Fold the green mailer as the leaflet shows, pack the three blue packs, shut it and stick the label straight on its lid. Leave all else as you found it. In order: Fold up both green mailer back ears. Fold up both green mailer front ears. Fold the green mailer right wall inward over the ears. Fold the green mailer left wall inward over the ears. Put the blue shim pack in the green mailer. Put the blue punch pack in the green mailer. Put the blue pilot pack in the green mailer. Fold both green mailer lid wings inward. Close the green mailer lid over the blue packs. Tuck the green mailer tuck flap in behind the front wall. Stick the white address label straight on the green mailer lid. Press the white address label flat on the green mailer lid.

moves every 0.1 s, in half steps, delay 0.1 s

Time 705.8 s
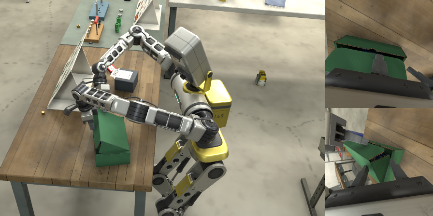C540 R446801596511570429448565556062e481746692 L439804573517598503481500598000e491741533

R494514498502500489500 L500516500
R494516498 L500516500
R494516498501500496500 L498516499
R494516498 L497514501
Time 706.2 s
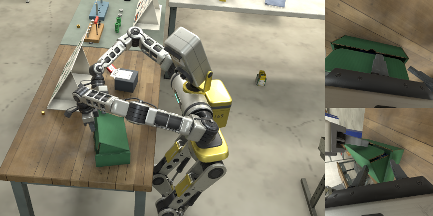C540 R445803596516569430452568556063e479748690 L439807572517598503481500598000e490742533

R493518500 L497514501
R494514498 L498512499
R496508499502502501500 L500506500
hold
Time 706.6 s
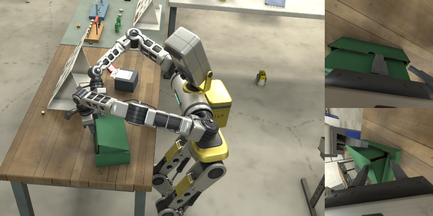C540 R443806596516569429453568556063e478749689 L438810572517598503481500598000e490744533

hold
L494456491
L491418477
R496506499 L511422449
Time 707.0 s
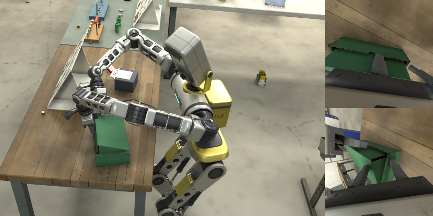C540 R443806596516569430453568556063e478749689 L438804571517598503481500598000e491741533

R491514499500498500500 L535452420
R489524498 L548466405
R489528498 L551468404
R493532500 L553470405500500500500e557460413
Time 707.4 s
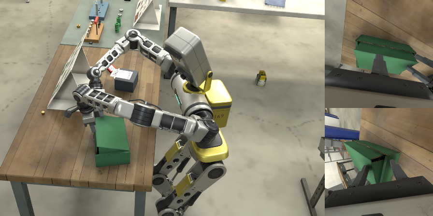C540 R442809596516569429452568555063e477751688 L445793555517598503481500598000e499731514

R494534498 L549474410
R496534499 L531484444
R497532501
R499520502 L500500500
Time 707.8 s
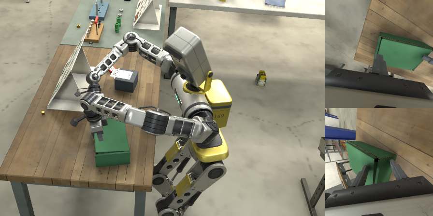C540 R441816595516569429452568555063e475755686 L453788540517599504481499598000e507727503

R499504502
R500480507
R498456513
R496440517
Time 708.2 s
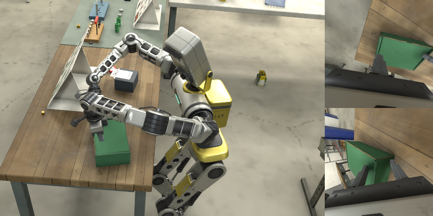C540 R440813597516569430452568556062e476753688 L453788540517598503481500598000e507727504

R496444517
R499464509
hold
R500500500
